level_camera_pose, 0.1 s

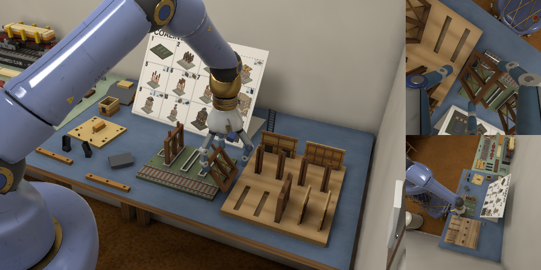R 63 646 855, 3 100 -6, -92 5 39, 99, tips 0 -51 147, 54 27 147, -56 28 147. Base. Camera 733, 1 56 83, 100 -1 0
R516661464503600494408505539099t500500500i500500500m500500500 B500500500

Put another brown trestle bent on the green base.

R517660463494600498408495540084i489498500m511498501
